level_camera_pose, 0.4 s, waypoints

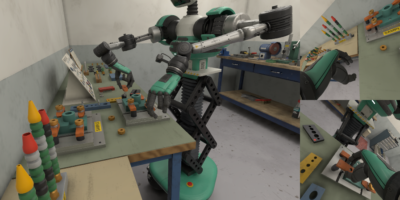R -142 260 961, -1 100 -2, 95 2 32, 21, tips 16 29 124, 24 65 125, 6 65 125, -10 43 56, -22 41 51. L 29 252 589, -1 100 -1, 73 1 68, 38, tips 15 -20 124, 24 -73 125, 6 -73 125, -10 -40 66, -22 -39 59. Base. Camera 381, 0 33 94, 100 1 0
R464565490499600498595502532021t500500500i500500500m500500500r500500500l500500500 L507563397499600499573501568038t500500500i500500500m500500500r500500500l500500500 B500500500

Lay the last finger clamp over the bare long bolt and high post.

R464569490500600500595500530007t501516495i498493498m499491497r500499500 Ll501500500 B500501500
